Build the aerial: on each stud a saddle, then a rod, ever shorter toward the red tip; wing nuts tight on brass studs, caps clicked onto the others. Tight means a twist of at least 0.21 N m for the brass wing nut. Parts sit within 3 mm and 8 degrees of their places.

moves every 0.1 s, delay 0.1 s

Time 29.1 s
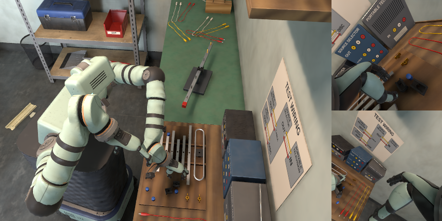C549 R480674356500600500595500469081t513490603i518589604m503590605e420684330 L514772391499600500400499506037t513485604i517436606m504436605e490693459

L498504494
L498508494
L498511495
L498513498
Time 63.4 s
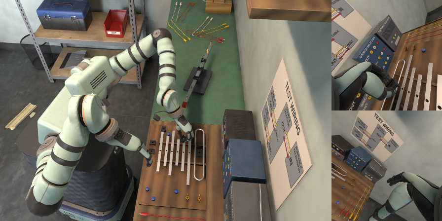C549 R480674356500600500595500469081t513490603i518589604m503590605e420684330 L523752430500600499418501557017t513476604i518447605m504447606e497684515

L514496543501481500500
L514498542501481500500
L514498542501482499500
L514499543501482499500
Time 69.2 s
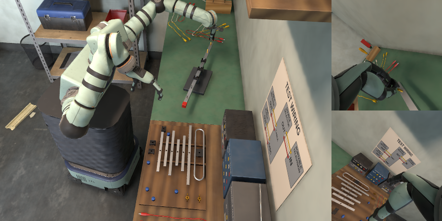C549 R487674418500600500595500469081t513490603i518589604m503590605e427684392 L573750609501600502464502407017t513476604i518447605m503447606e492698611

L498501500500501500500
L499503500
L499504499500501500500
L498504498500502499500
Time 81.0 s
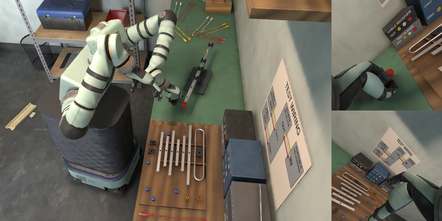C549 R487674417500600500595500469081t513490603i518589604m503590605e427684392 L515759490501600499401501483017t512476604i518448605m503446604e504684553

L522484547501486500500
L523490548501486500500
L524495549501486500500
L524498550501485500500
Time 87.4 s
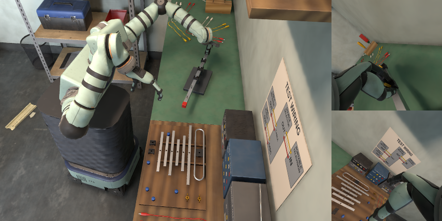C549 R487674418500600500595500469081t513490603i518589604m503590605e427684392 L566762590502600502468502405017t512476604i518447606m504446605e496698607

Lt500501500m500499500
Lt500502500i500498500m500498500
Lt500503500i500498500m500498500
Lt500506500i500493499m500495499
Lt501507500i500493499m500496500
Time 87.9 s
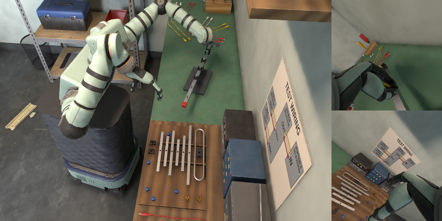C549 R487674418500600500595500469081t513490603i518589604m503590605e427684392 L566762590502600501468502405021t512478604i518445606m504443605e496698607

hold
Lt501506501i500499500
Lt501505501
Lt501502501m499500500
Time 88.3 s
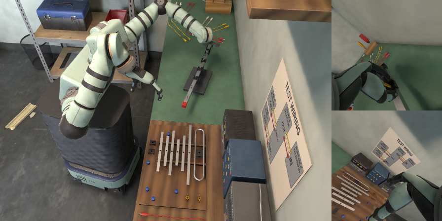C549 R487674418500600500595500469081t513490603i518589604m503590605e427684392 L566762590502600501468502405032t512483604i518439605m504439605e496698607

L499498500t501495500i500502500m499501500
L499494500t501489498i500505499m500503499
L498488499t501488498i500506499m500504499
L496480496500502499500t500495499i500503500m500502500
L493477491500505500500t499504501i500498501m500498501
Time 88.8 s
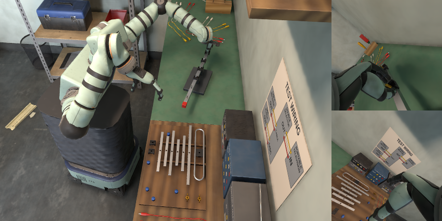C549 R487674418500600500595500469081t513490603i518589604m503590605e427684392 L566760590502600501468502405020t514474603i518443604m504442604e496698607

L489483482500510500500t499509502i500495501m500496501
L486490472500514500500t499508501
L484495467500517500500
L483497465500518501500
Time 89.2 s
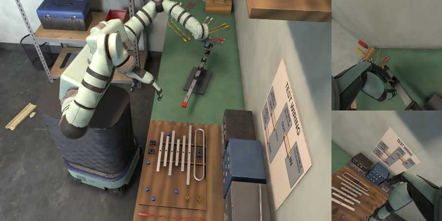C549 R487674418500600500595500469081t513490603i518589604m503590605e427684392 L562753582503600501455502411028t513480604i518440605m503439605e493696609

L482498464500518501500
L482499464500518500500
L482499464499519500500
L483498464499519501500
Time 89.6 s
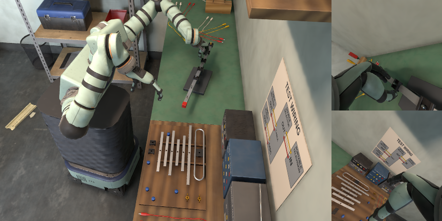C549 R487674418500600500595500469081t513490603i518589604m503590605e427684392 L555753566503600501432503427030t512482604i518439605m503439605e493695608

L482498464500519501500
L482499464500518501500e506494489
L483499464499518501500e506494488
L483498464499519500500
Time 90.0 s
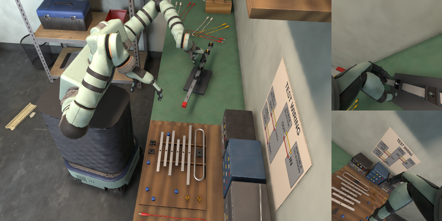C549 R487674418500600500595500469081t513490603i518589604m503590605e427684392 L547753550503600500414502449030t512482604i518439605m503439605e495693605

L482498465500519500500
L482499465500518501500
L482499464499518501500
L482498464499519501500
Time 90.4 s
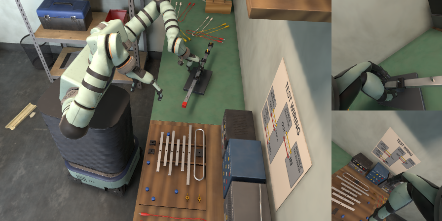C549 R487674418500600500595500469081t513490603i518589604m503590605e427684392 L539753532502600500402502479030t512482604i518439605m503439605e498691598

L483498464500519500500
L483499464500519500500
L482499465499519501500
L482499465499519501500
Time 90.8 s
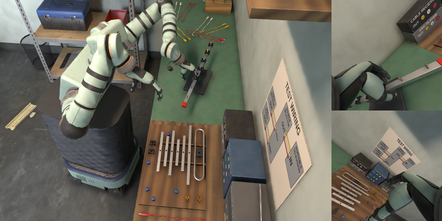C549 R487674418500600500595500469081t513490603i518589604m503590605e427684392 L532753518502600500400502504030t512482604i518439605m503439605e501690592

L483498464499519500500
L483498464499518500500e509500478
L483499465500518500500e508499477
L483500464500519500500
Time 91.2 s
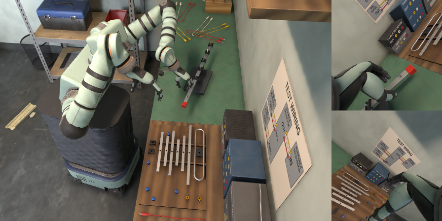C549 R487674418500600500595500469081t513490603i518589604m503590605e427684392 L524753503501600500405501532030t512482604i518439605m503439605e505690583

L483503464499519501500
L483506465499519501500
L483508465499519500500
L483508464499518500500
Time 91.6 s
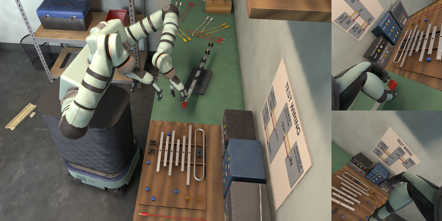C549 R487674417500600500595500469081t513490603i518589604m503590605e427684392 L517754487501600500418501558030t512482604i518439605m503439605e509691572

L483508464499519500500
L483508465499519500500
L483508465499518500500
L483508464499518500500
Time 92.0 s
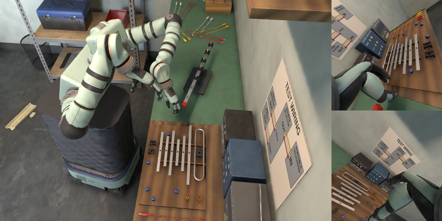C549 R487674417500600500595500469081t513490603i518589604m503590605e427684392 L509759471501600500438500578030t512482604i518439605m503439605e512697560

L483509464500519500500
L483508465500519500500
L483508465499519500500
L483508465499518500500
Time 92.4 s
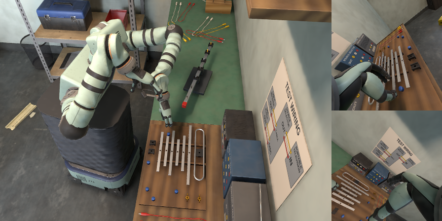C549 R487674417500600500595500469081t513490603i518589604m503590605e427684392 L502763455501600501462499593030t512482604i518439605m503439605e513704547

L483509465499518500500
L484508465499518500500
L485508467499518500500
L485508470499516500500
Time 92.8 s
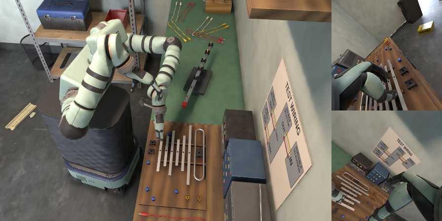C549 R487674417500600500595500469081t513490603i518589604m503590605e427684392 L494767439501600501490499599030t512482604i518439605m503439605e510712533

L489508478499511500500
L494506487499507500500
L498502495
hold
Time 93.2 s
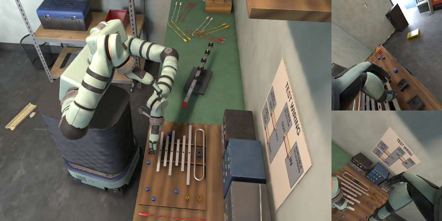C549 R487674417500600500595500469081t513490603i518589604m503590605e427684392 L489771428500600501509499600030t512482604i518439605m503439605e507720523

hold
L499499501
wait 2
L500498502
hold
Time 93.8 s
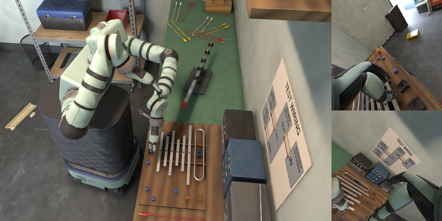C549 R487674417500600500595500469081t513490603i518589604m503590605e427684392 L489771428500600500509500600030t512482604i518439605m503439605e507720523

hold
L499499502
L495501502500501500500
L492504502e499501498
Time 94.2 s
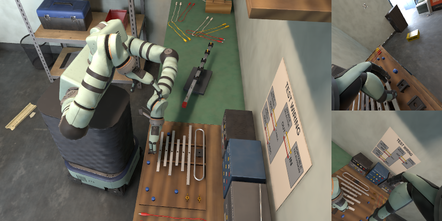C549 R487674417500600500595500469081t513490603i518589604m503590605e427684392 L489771429500600500509500600030t512482604i518439605m503439605e507720523

L491508502500501501500
L492512502
L495514502
L498513501
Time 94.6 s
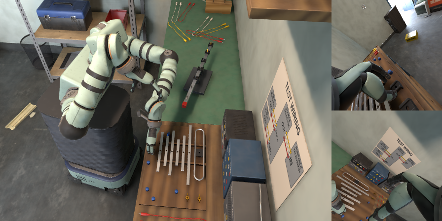C549 R487674417500600500595500469081t513490603i518589604m503590605e427684392 L486776429500600500510500599030t512482604i518439605m503439605e507721523

L499509501
L499505502
hold
L499499501
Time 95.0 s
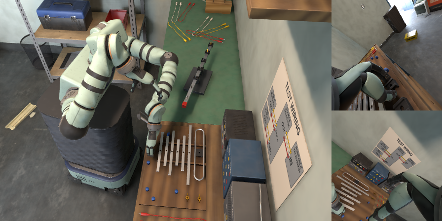C549 R487674417500600500595500469081t513490603i518589604m503590605e427684392 L486780429499600500510500599030t512482604i518439605m503439605e507724522

Lt500498500i500503500m500503500
Lt500496501i500505500m500505500
L500499501i500505500m500505500
Lt500496500i500505500m500505500
Lt500494500i500505500m500505500
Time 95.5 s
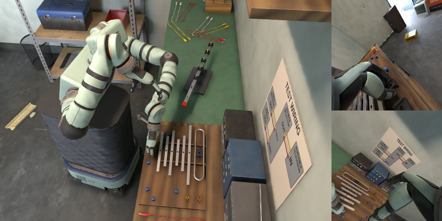C549 R487674417500600500595500469081t513490603i518589604m503590605e427684392 L486780429499600500510500599022t512479605i518444605m503444605e507724522

Li500506500m500505500
Lt501496499i500503499m500501499
Lt501487496i500507497m500503498
Lt502479492i499512495m500506497
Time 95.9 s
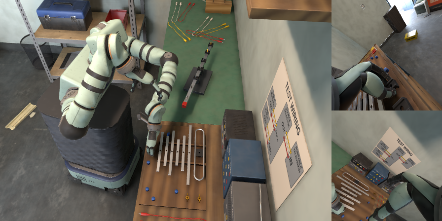C549 R487674417500600500595500469081t513490603i518589604m503590605e427684392 L486780429500600500510500599019t513478605i518447606m503446606e507724522

Lt502478492i499514495m500507497
Li499515495m500508497
hold
hold
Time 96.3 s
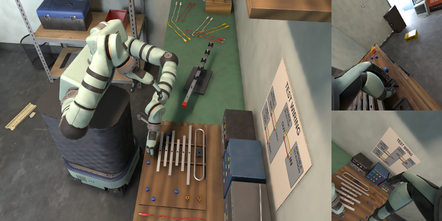C549 R487674417500600500595500469081t513490603i518589604m503590605e427684392 L486780429499600500510500599017t513476604i517447605m503446605e507724522

Lm501508497
hold
hold
L500495503
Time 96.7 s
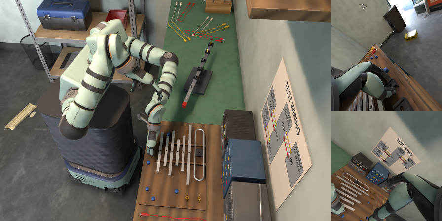C549 R487674417500600500595500469081t513490603i518589604m503590605e427684392 L486780429499600500510500599017t513476604i517447605m503447605e507724522

L502491506
L506484514500501500500
L510478522500502500500
L515475530500503500500
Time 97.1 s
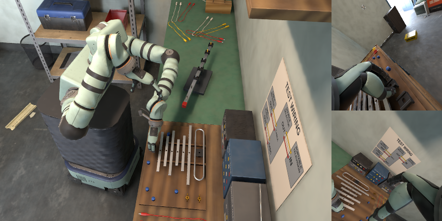C549 R487674417500600500595500469081t513490603i518589604m503590605e427684392 L488776433500600500511500599017t513476604i517447605m503447605e508722525

L519473536500503500500
L521473539500503500500
L521473539500504500500
L521473539501504500500
